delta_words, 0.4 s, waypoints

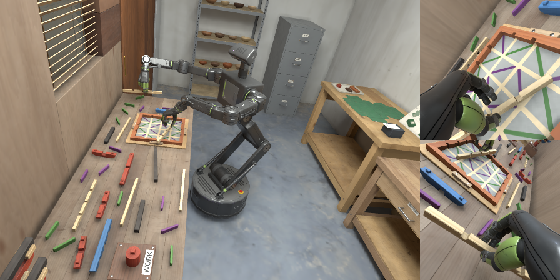R -361 874 1912, 1 100 0, 9 0 -100, 8, tips 15 35 125, 24 57 125, 6 57 126, -10 43 56, -22 41 51. L -135 908 1516, -2 100 -8, 97 0 -25, 22, tips 15 -28 124, 24 -66 126, 6 -66 126, -10 -40 66, -21 -39 60. Base. Camera 984, 8 54 83, 99 -14 0

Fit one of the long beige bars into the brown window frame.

R right 1 near 1 tipaway 0 close 8t500511497i499496499m500495498r500500500l501499501 L left 6 down 28 near 4 tipnear 1 ccw 2 tipright 1 open 1t500500500i500500500m500500500r500500500l500500500 B500500500
